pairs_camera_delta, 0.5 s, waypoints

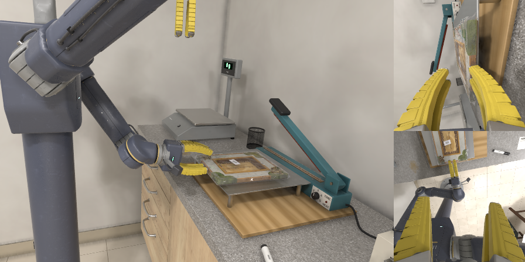R -36 -256 765, -7 95 29, 9 30 -95, 110. L 32 96 943, 90 14 41, -25 95 21, 43. Camera 479, 7 -95 -29

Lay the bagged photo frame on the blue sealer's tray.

R: position x=+0 y=+0 z=-1 rotation rx=+0.1 ry=+0.0 rz=+0.0 | L: position x=+33 y=-17 z=+7 rotation rx=+0.0 ry=-0.3 rz=+0.2 grip=-1
